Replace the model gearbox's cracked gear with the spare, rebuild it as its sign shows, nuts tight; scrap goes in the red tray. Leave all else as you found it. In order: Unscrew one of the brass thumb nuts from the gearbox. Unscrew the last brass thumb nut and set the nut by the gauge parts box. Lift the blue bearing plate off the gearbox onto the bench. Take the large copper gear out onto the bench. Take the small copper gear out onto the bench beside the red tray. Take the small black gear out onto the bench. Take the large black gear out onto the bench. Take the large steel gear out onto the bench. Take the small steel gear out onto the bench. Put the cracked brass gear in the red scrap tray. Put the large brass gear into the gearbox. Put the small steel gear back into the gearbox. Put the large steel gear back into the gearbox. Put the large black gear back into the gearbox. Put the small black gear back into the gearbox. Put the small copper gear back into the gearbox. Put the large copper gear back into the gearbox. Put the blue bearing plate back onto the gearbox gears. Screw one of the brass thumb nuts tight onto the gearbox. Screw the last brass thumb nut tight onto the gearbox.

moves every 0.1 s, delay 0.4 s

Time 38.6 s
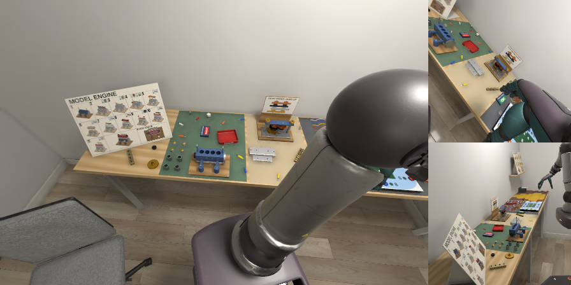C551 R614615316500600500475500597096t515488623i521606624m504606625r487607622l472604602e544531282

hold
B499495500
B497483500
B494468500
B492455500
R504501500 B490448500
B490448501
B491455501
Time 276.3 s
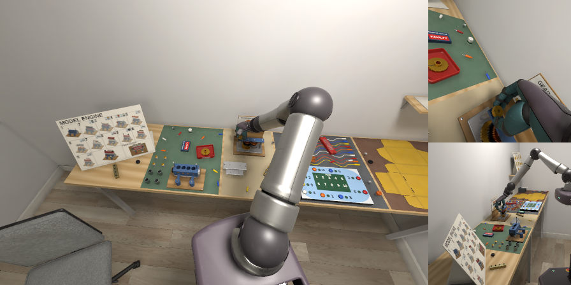C551 R539691415500600500463500593015t508531623i523559625m506562625r490540563l479539556e562571336

Rt501500500m500501500
hold
hold
Rt500494500i500506500m500506500r500500501l500500501
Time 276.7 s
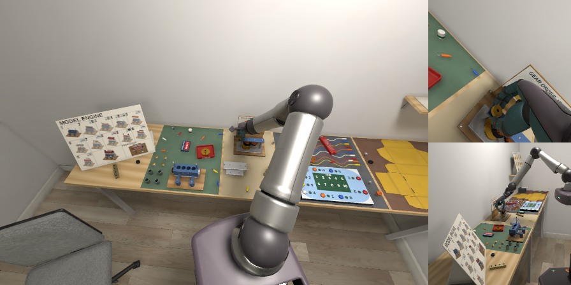C551 R540691414500600500488500599021t513528624i525564626m507564625r490540564l479539558e560569335

R500498499500501500500t501494500i499507500m500507500
R501489499r500500501l500500501
R506479499
R523477498
R542481497500501500500
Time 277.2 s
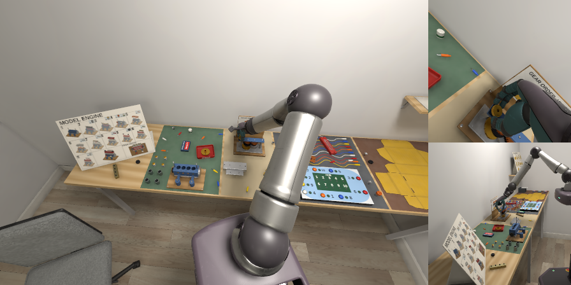C551 R540691414500600500488500599025t514527624i524567626m507566625r490540565l479539558e559569335

R560490497500502500500
R569495496e520502492
R572498496500503501500l501500501e522506494
R572499496e521508496
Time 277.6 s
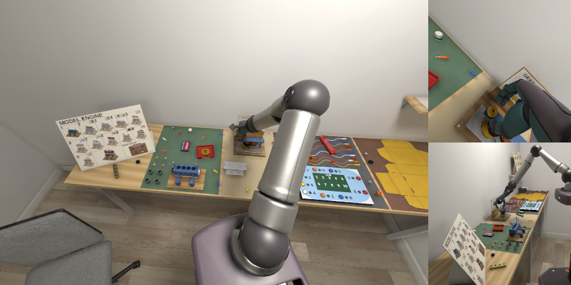C551 R542686414500600500489500599035t515522624i523572626m507572625r490540566l478539559e556564334

R573500496500503500500e521510497
R573500496500503500500e521513498
R572503496e522517500
R570508496501503500500e524522501
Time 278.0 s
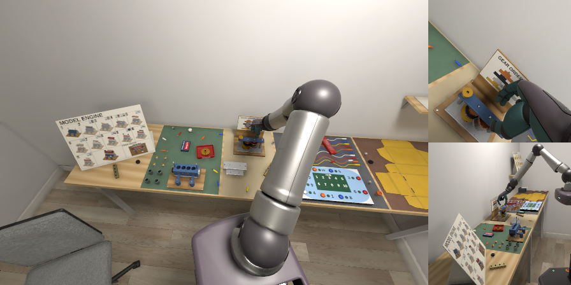C551 R562684413500600500491500600035t515522624i523572626m507572625r490540566l479539559e560563331

R563522496501503500500e528531504
R553537496e531540505
R538550497500503499500e530546507
R525555498e527548506
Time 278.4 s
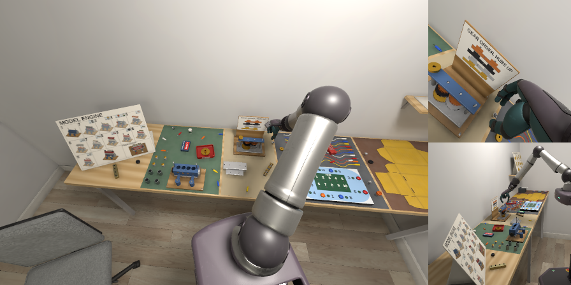C551 R585684412500600500494500600035t515522624i523572626m507572625r490540566l479539560e567567330

R513550498500502499500e521542505
R506540498e515534503
R502525498501501500500e509522502
R500513499e504512501
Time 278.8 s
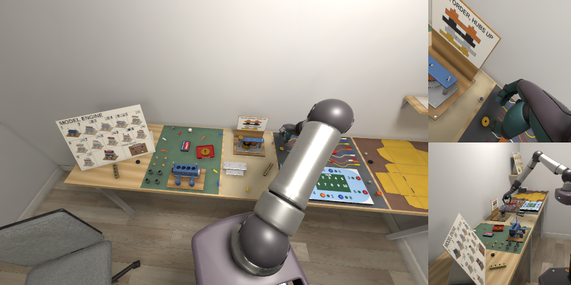C551 R604694412499600500497500600035t515522624i523572626m507572625r490540566l479539560e576579332

Re502505500
hold
hold
hold
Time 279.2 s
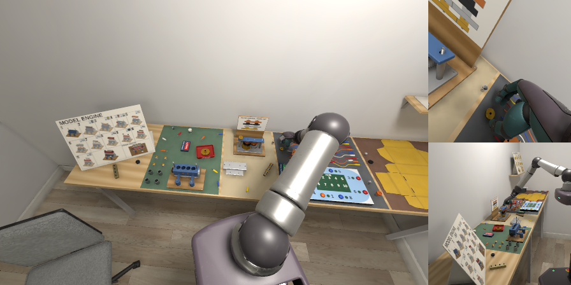C551 R607708411500600500499500600035t515522624i523572626m507572625r490540566l479539560e582590333

hold
hold
R498498499
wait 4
R499505499
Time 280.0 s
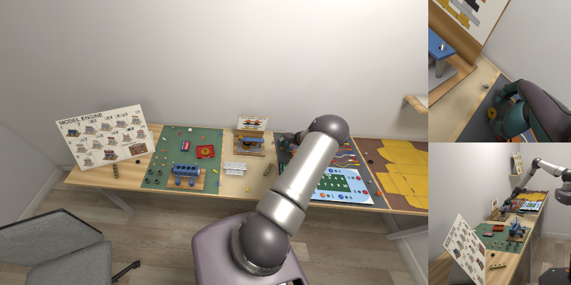C551 R607709411500600500499500600035t515522624i523572626m507572625r490540566l479539560e582591333

R499510498
R499514498
R500513499t500501500i500499500
R499511499t500505499i500497499m500498499l500500499
R500507499t500505500i500495500m500496500l500499500
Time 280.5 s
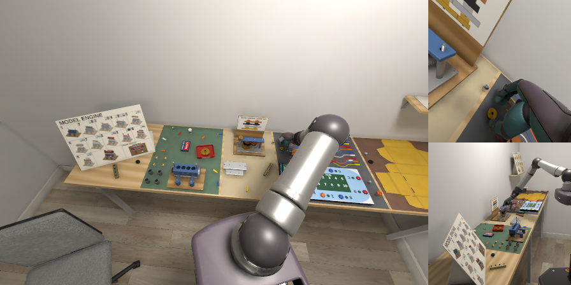C551 R607709412500600500499500600035t515522624i523572626m507572625r490540566l479539560e582591333

Rt500504500i500495500l500499500
R500501498500501500500t500503500i500496500m500496500l500500501
Rt500503500i500495500m500496500
Rt500503500i500495500m500496500
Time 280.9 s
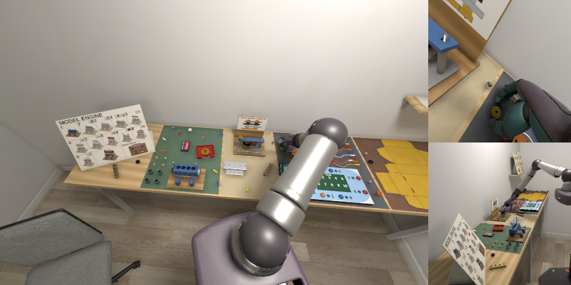C551 R607714412500600500499500600033t515524624i523571625m507571625r490540566l479539559e583595333

R499499499t500504500i500495500m500496500
Rt500499500i500499500m500496500
Rt500500499i500499500m500501500l500500499
Rt501507498i499496499m500498499
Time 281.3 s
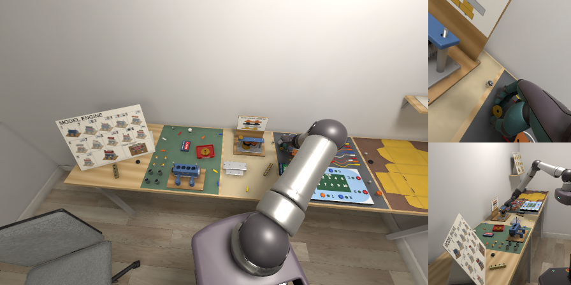C551 R607715411500600500500500600023t515528624i523565625m507566625r490540566l479539560e584596333

R499494499t501513497i499494498m499496498r500500497l501500497
R499485499i499494498m499495498
R499476499500497500500t501511497i499494498m500495498r500500497l501501497
R499471499500492500500t501511497i499493498m500494498r500500497l501501497
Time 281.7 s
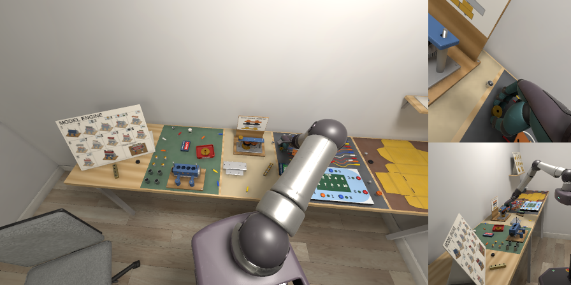C551 R607715411500600500500500600020t515528624i524562626m507563625r490540566l478539560e584596333

R499470499500487500500
R498470499500482500500t501512497r500500497l500500498
R497471499500479500500l500500498
R495472499500477500500r500501497l500500498
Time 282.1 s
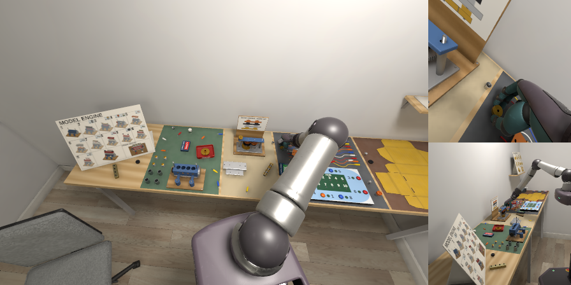C551 R607712411500600500499500600017t515531624i524561625m506563625r490540563l479539557e583593333

R493472498500477500500l500501498
R492473498500477500500
R489474498500477500500r500501499l500501499
R486476498500476500500
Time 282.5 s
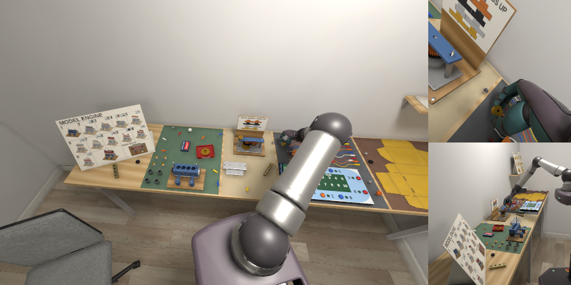C551 R606703412500600500482500598016t515531624i524561625m506563625r490540559l479540554e582588332

R482478499500476500500
R479481499500477500500r499501499l500501499
R477484499500477500500
R475488499500477500500
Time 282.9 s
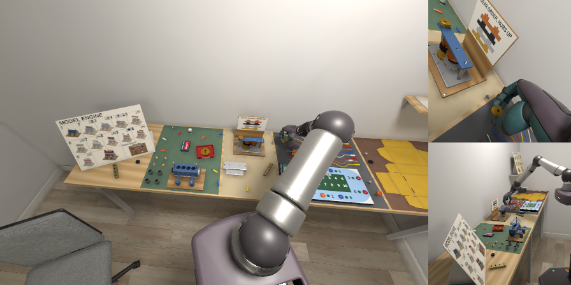C551 R604694411500600500457500590016t515531624i524561625m506563625r490541557l478541552e582586331

R474492498500477500500
R473496498500477500500
R472498498500477500500e490508512
R472498499500476501500
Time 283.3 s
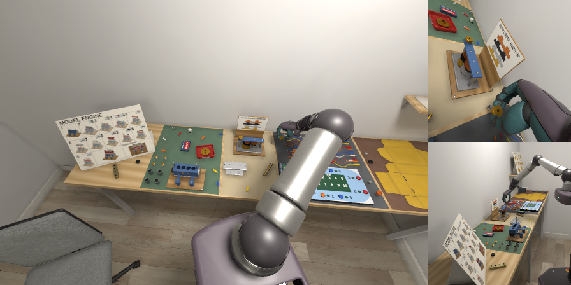C551 R598688411500600500435500576016t515531624i524561625m506563625r490542556l478542551e580585332

R472498499500476500500
R472499499500476500500
R472499498500477500500
R472499498500477500500
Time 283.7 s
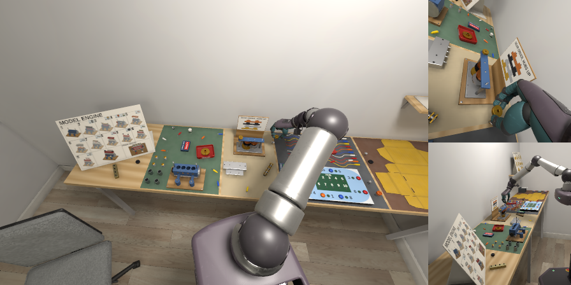C551 R590686411500600500418500557016t515531624i524561625m506563625r490542556l478542551e578586334

R473499499500478500500
R474501499500479500500
R479501499500483500500
hold
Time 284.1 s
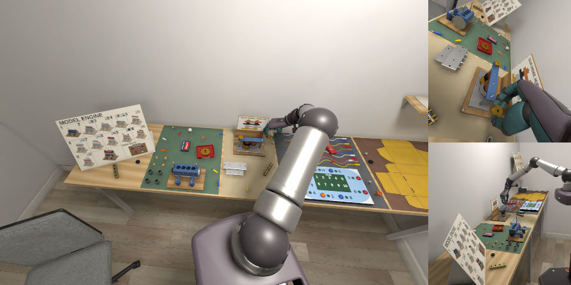C551 R581686411500600500406500533016t515531624i524561625m506563625r490542556l478542551e575589338

hold
R498500498
hold
hold
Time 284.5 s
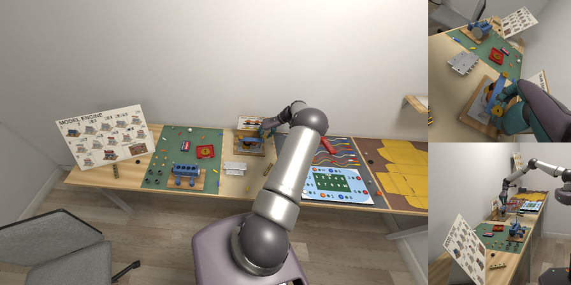C551 R573687411500600500401500510016t515531624i524561625m506563625r490542556l478542551e571592341

hold
hold
R500500498t500512497i499493498r500501500
R500501498
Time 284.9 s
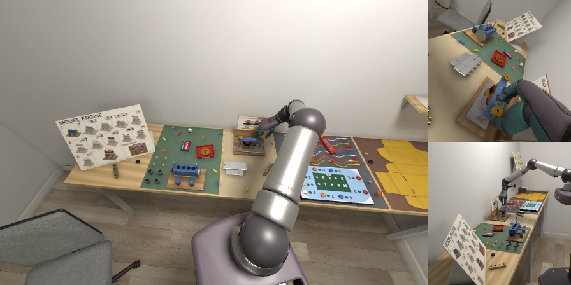C551 R571687411500600500400500506016t515531624i524561625m506563625r490542556l478542551e570593342

R500503498
R499504498
R499504498
R499504499
R499504499
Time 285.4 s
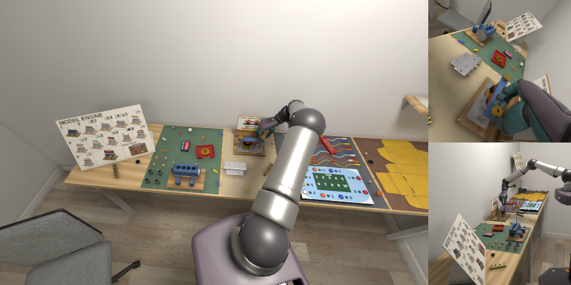C551 R572687411500600500400500506016t514531624i524561625m506563625r490543556l478542551e570593342

R499504499
hold
Rt502514496
Rt502516495i498492497m500494497
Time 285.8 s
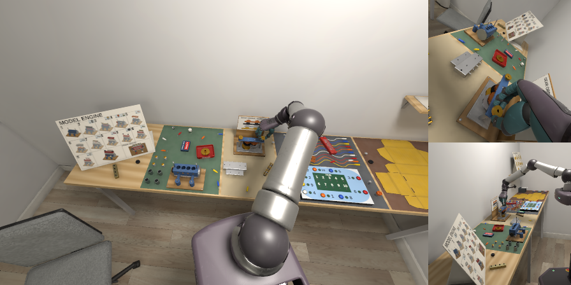C551 R571689411500600500400500507016t514531624i524561625m506563625r490543556l478542551e571594342

hold
Rm500494498
hold
R499500499500511500500
R499500499500533500500
R499500499500553500500e504454480
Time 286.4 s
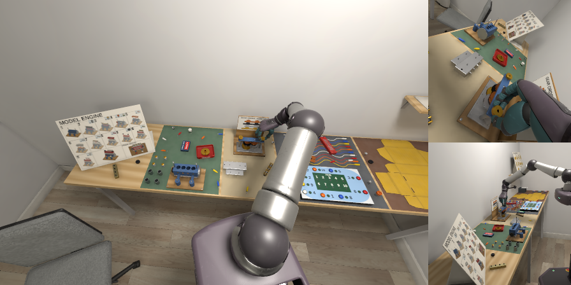C551 R571690411500600500400500506016t514531624i524560625m506562624r490543556l478542551e571595342

R499499499500566500500
R499499499500571500500
R499499500500572500500
R500499499500573500500
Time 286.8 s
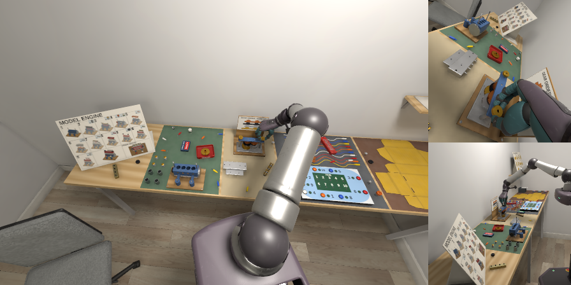C551 R571690411500600500403500525016t514530624i524560625m506562624r490543556l478542551e571592341

R500499499501573500500
R500499498500561500500t501509498i499497499m500498499
R500499497500540499500t500501500i500501500m500501500
R500499497t501498500i500503500m500502500
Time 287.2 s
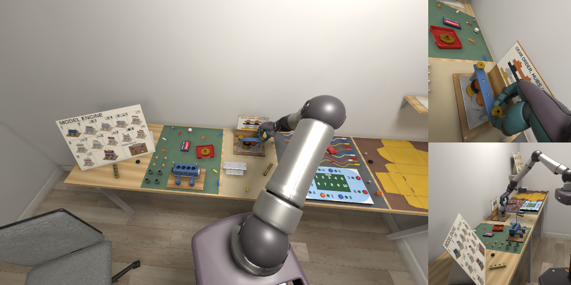C551 R571690412500600500447500585016t514529624i523559625m506561624r490543556l478542551e571576334

R500499497500508500500t501497500i500503500m500502500
R500498498500503500500t501498500
Rm500501500
hold
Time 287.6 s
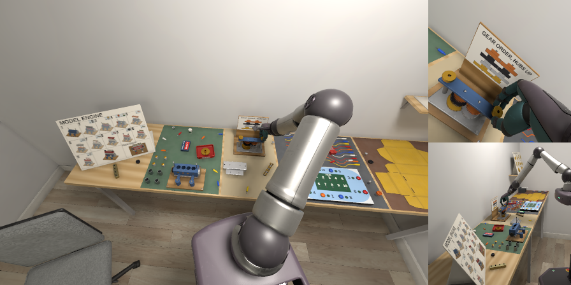C551 R571690412500600500506500600018t513528624i523560625m506563625r490543556l478542551e569569330

hold
R489500492e514502492
R481500487500499500500e523504487
R490500490m500499500e517503491
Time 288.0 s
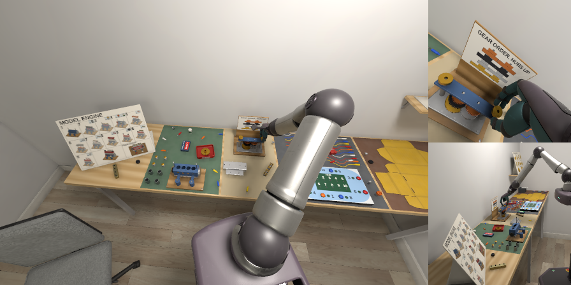C551 R571690411500600500510500600023t514526624i523563625m506565625r490543556l478542551e569568330

R508500495
R525500493m500491497
R534500489m499489497
R529501505m499488496
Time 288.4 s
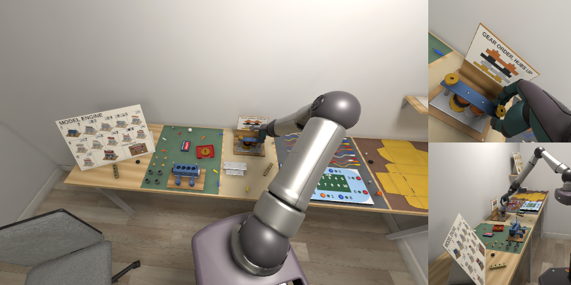C551 R568690409500600500510500600026t514526624i523563625m506571626r490543556l478542551e572568328

R517501525t500501500i498492499
R495499525i498489498m500501500
R477497511i500499499m500505502r500499502l500499501
R470497504t501501500i500503500r500500504l501498505
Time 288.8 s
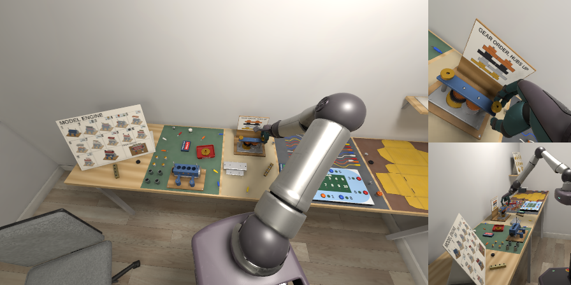C551 R575690408500600500509500600028t514526624i525573627m506565625r490543556l478542551e575569326

R468497508m500503501r500500504
R470499499t507503500r500500503
R474499480t510508499l500500502e531499480
R491498470t508512498r500499501e547499470
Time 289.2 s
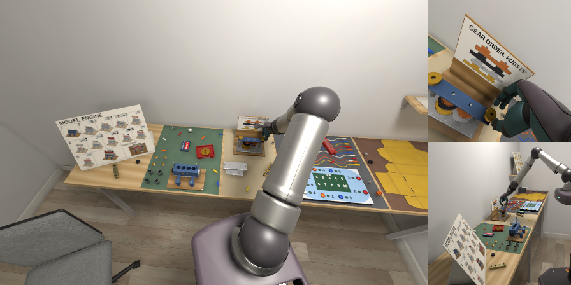C551 R574691414500600500509500600023t510526624i523563625m506564624r490542557l478541552e564569333

R513496480t501503499r500500502l500500502
R529496491t498500500r500500502l501499502
R539499491m500498500r500500502l501499502
R538500496
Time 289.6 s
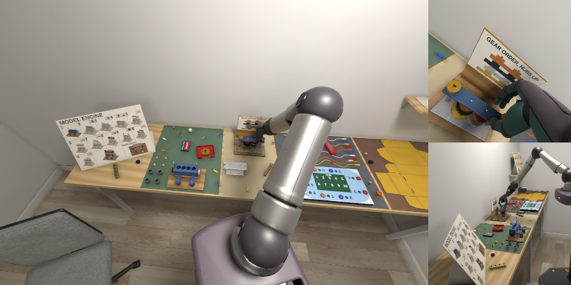C551 R566691412500600499509501600024t516527624i523565625m506566625r490542561l478540556e565569332

R526501516i500498500m500492498r500499501
R507500527i499492499m500496499
R485499519m500500499r500499501
R472498507m500501500
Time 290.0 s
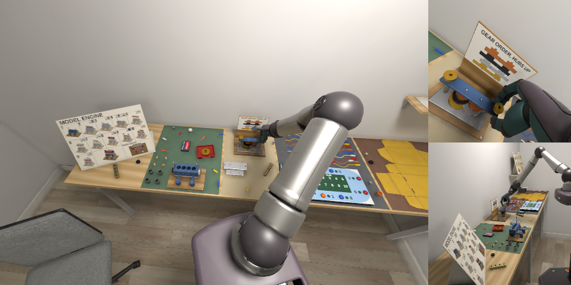C551 R573690408500600500508500600028t515528624i524571626m506571626r490542564l479539559e573568326

R469498507i500501500r500499501
R468499505i500501500m500501501
R471500488t509505500
R481499472t510512500
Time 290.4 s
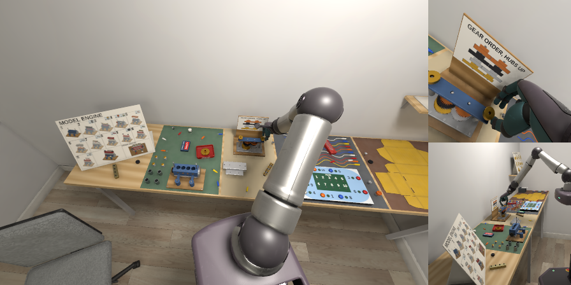C551 R575690414500600500509500600024t512527624i524566625m506565625r490541565l479539559e565569332

R505497474t504507500l500500501
R524496487t499501500
R535498492
R541500493m499495498
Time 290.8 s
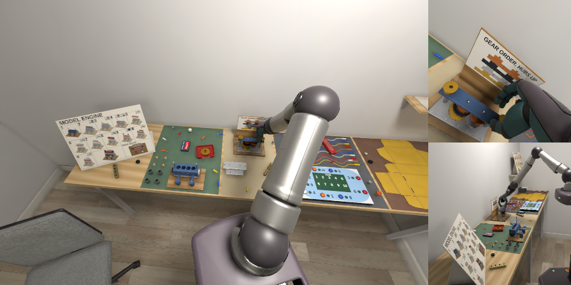C551 R566691413500600500509500600027t515525624i524566625m506567626r490540566l479539559e564569333

R529501510t499499500m498492497
R514501527i499494499m499494498
R491499523i499493499m500499500
R475498509i500498500m500501501
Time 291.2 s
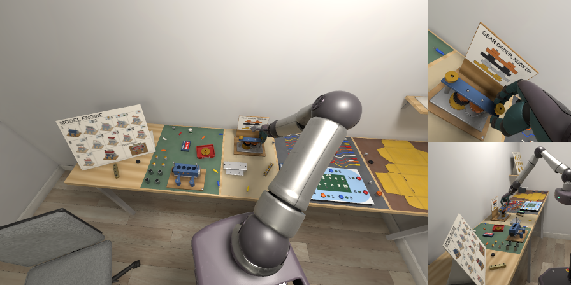C551 R572690409500600500509500600028t516528624i524569626m507572627r490540566l479539560e573568327

R469498505
R467498506i500501500m500501500
R470499490t508504500
R478499473t511511499
